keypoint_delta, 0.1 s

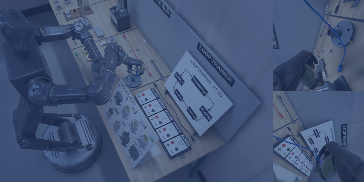R 8 1001 784, 25 81 -53, 91 -1 41, 4, tips 16 32 106, 19 56 108, 7 45 63, -10 43 56, -22 42 50. L -164 1186 1037, -24 79 56, -89 5 -45, 17, tips 17 -25 107, 17 -69 108, 6 -44 75, -10 -40 66, -21 -39 60. Base. Camera 1294, 0 82 57, 100 1 0

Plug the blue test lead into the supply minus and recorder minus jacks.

R524526501509492493501492490t498505496i502489493m500500500r500500500l500500500 L500500500t500500500i500500501m500500500r500500500l500500501 B500500500
